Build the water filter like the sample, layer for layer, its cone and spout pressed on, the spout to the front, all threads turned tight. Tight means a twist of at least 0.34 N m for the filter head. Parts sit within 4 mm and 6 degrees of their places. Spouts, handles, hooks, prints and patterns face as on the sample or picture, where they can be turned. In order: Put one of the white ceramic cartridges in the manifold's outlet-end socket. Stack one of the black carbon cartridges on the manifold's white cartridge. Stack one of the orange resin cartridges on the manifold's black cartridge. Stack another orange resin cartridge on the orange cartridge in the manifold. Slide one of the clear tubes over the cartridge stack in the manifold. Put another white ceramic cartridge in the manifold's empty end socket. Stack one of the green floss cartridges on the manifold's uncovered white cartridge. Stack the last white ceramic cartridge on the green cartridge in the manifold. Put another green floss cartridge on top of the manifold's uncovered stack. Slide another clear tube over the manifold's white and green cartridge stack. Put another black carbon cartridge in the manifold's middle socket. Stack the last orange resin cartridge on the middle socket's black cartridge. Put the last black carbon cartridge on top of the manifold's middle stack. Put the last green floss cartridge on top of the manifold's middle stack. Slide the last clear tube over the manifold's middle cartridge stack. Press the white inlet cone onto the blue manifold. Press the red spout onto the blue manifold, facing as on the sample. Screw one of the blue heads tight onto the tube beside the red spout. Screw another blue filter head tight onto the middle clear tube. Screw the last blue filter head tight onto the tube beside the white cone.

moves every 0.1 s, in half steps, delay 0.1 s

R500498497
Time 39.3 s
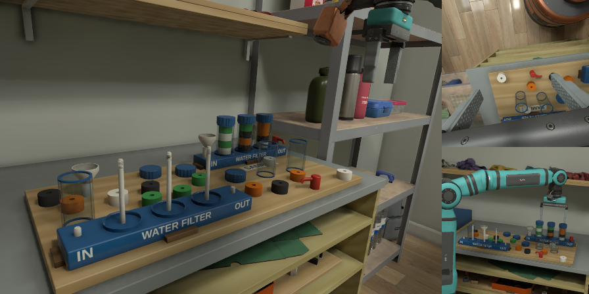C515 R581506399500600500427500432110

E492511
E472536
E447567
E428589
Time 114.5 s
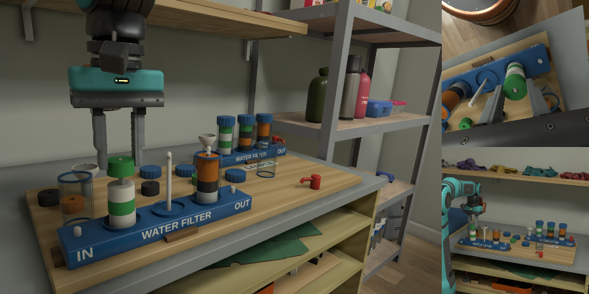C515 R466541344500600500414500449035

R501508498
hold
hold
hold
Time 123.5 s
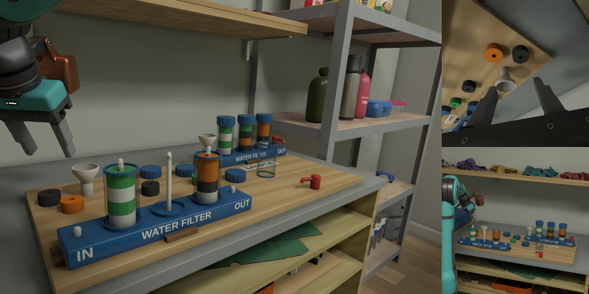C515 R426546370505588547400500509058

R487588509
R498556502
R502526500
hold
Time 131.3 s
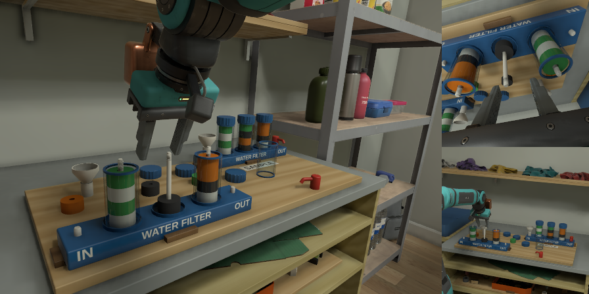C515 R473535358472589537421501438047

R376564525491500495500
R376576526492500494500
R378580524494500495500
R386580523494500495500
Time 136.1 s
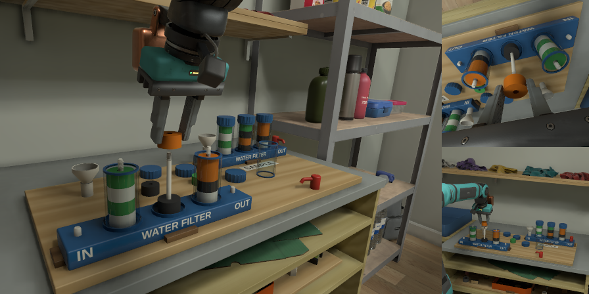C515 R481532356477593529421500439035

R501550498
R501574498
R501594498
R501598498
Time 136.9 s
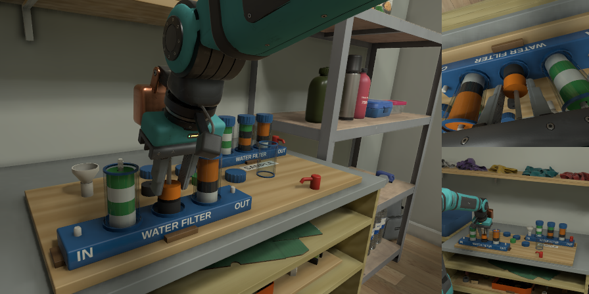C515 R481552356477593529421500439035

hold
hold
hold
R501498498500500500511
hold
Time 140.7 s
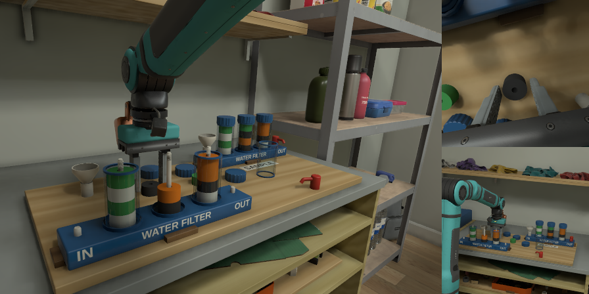C515 R466565387500600500421500439046

hold
hold
hold
R502486497
R503466492501500498492
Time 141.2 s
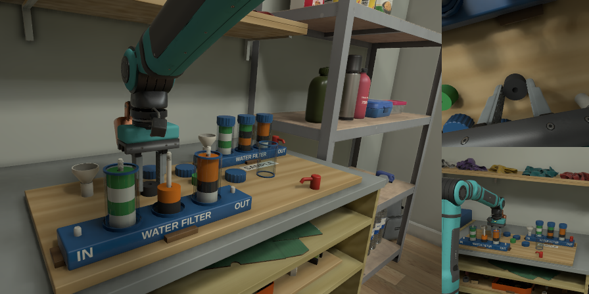C515 R466565387500600500421500439036

R511442479
R519420459
R528406441
R533398432
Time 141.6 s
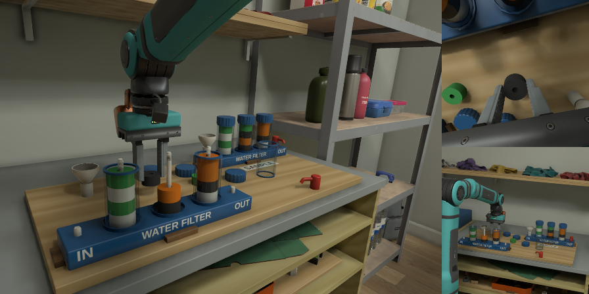C515 R468556384500600500421500439035

R535396426
R536396424
R537400422
R538406418
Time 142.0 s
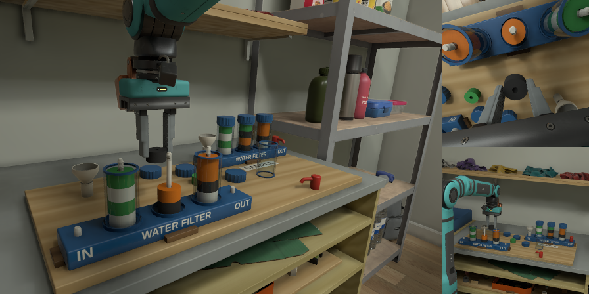C515 R474538371500600501421501439035

R540426415
R540454415
R534480430
R521494456
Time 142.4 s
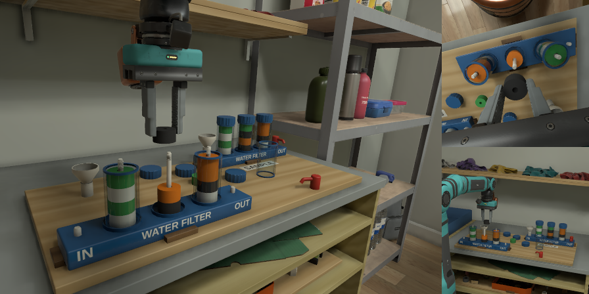C515 R479530360500600501421501439035

hold
hold
R502498497
hold
hold
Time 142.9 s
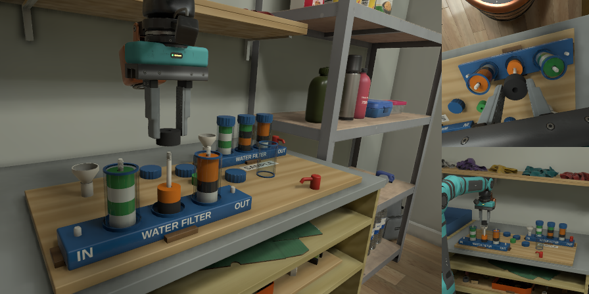C515 R481530356500600500421501439035

hold
R501508498
R501516498
R502524497
R503528500
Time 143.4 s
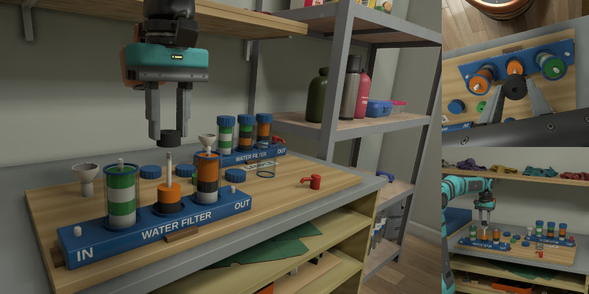C515 R481531356500600500421501439035

R503540500
R501556498
R501566498
R501570498
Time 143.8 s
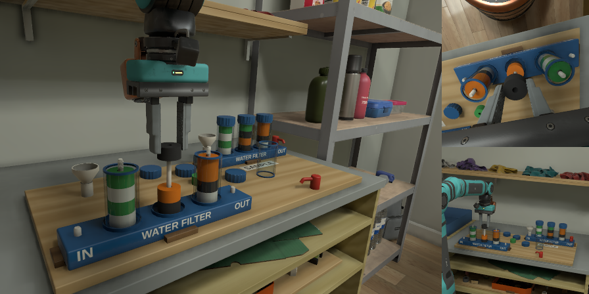C515 R481538356500600500421501439035

R501556498
R501540498
hold
hold
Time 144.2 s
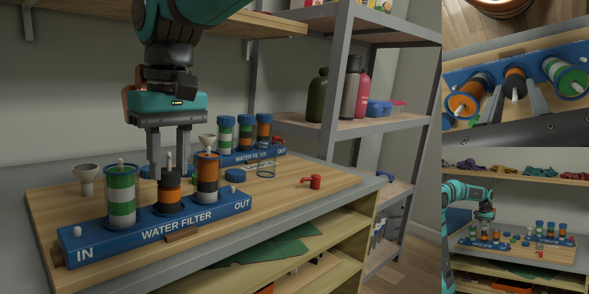C515 R481547356500600500421501439035

hold
hold
R501500498500500500511
hold
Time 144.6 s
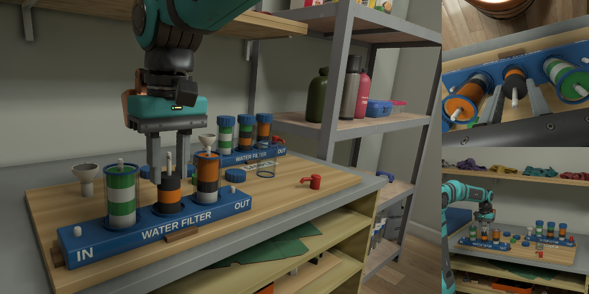C515 R481547356500600500421500439036

hold
hold
R501494498
R502474501
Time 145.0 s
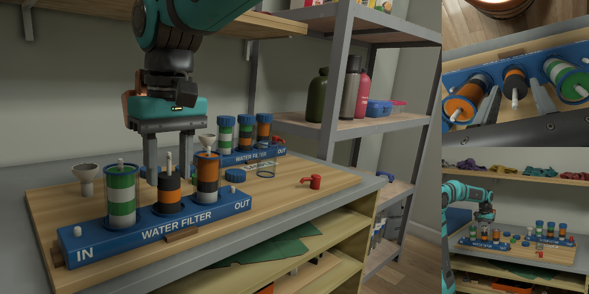C515 R481548356500600500421500439046

R502450504502498501500
R506422522503498502500
R510412543505496504500
R516440574505494507500
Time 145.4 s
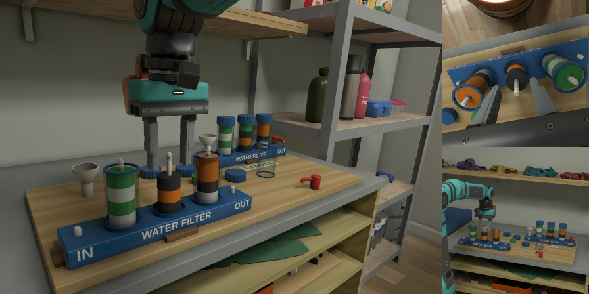C515 R481540358500600501421500438046

R522484599508492509500
R524528611511492509500
R524554616511492509500
R525566613512492507500
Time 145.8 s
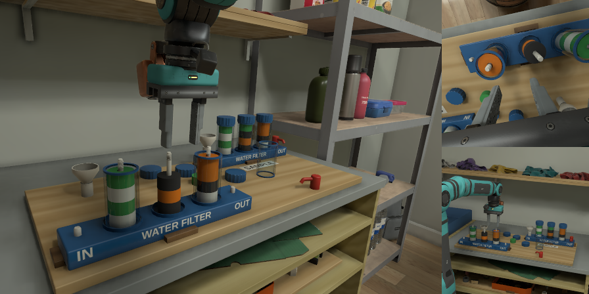C515 R485539375495600506424499435046

R526572612512490508500
R526574610512490508500
R524574608510490509500
R522568600510492510500
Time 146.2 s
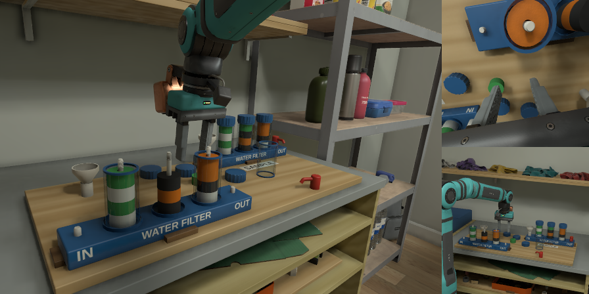C515 R488550392490599510428500431046

R519558587509494508500
R513538558
R509520531
hold
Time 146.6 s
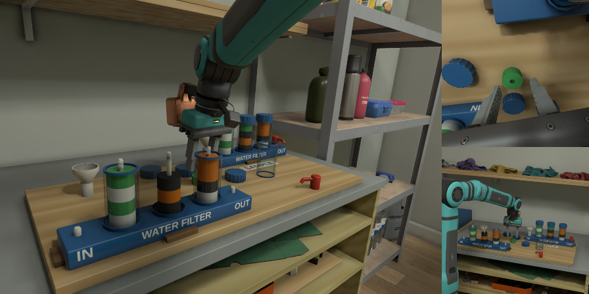C515 R491558403486598513430499429046

R501500501503500500500
hold
hold
R500514497
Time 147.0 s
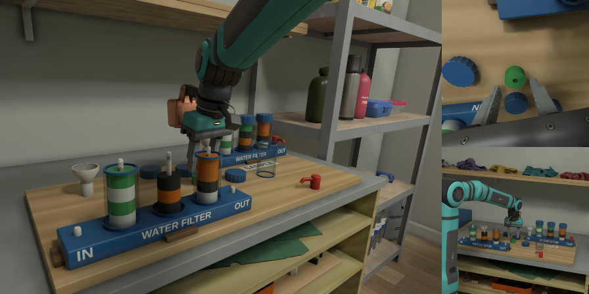C515 R491558404486598514430500429046

R499528496
R499536496
R500532497
R500520497
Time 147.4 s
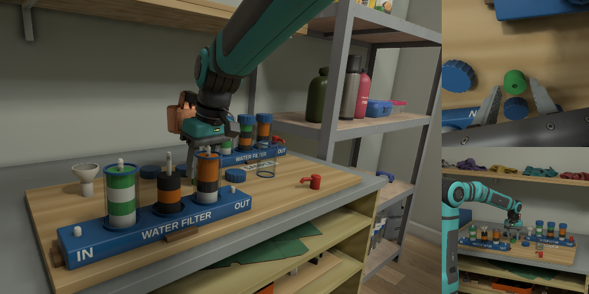C515 R491563404486598514430500429046

hold
hold
hold
hold
R501498499500500500483
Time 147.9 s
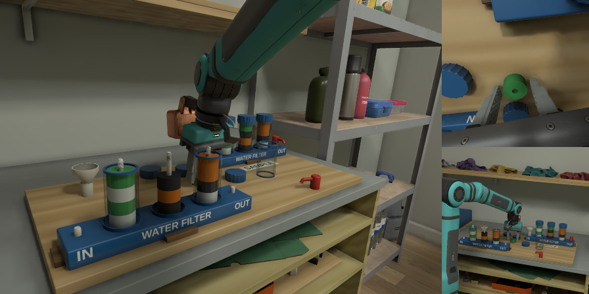C515 R491565404486598514430500429046

hold
hold
hold
R499484493
R497458483500500500492
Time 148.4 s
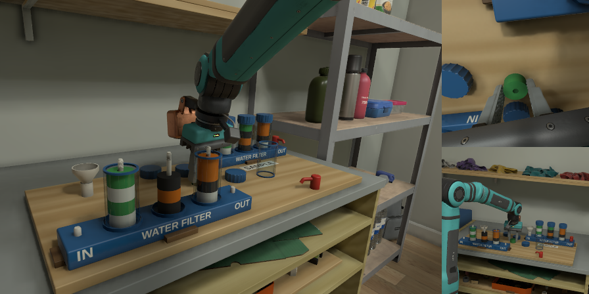C515 R491564404486598514430500429036

R493430462500502500500
R486410432500506500500
R482400408500508500500
R480396393500508500500
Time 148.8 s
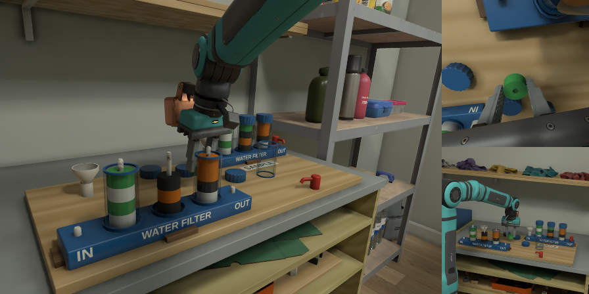C515 R489553396486598514428500431036

R478394387500508500500
R478396386500508500500
R477402381500508500500
R476414374499510501500
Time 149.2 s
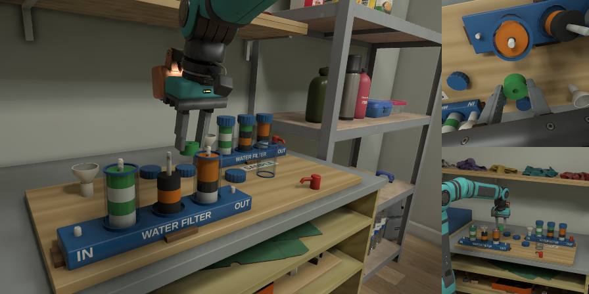C515 R486537378487598516425501434036

R476436373499510502500
R476464377499510502500
R481486401
R489498437
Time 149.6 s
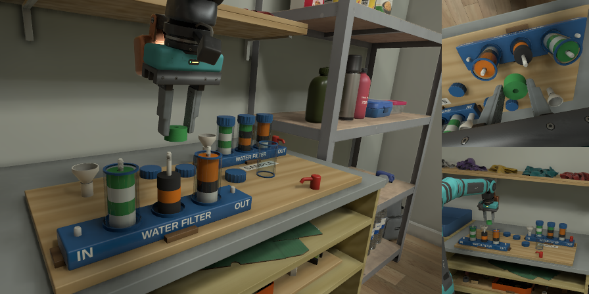C515 R482529359488598516422500438036

hold
hold
hold
hold
R501506498
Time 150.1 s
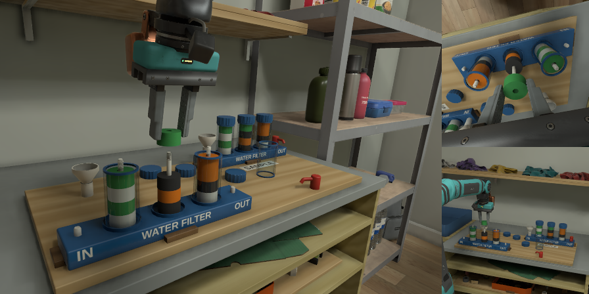C515 R481530356488598516421500438036

R501516498
R501524498
R501530498
R501544498
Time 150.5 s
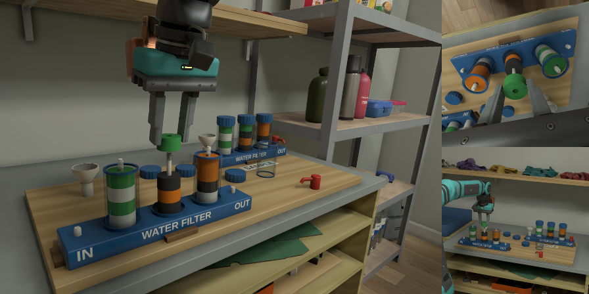C515 R481533356488598516421500438036

R501556498
R501554498
R501540498
R501522498
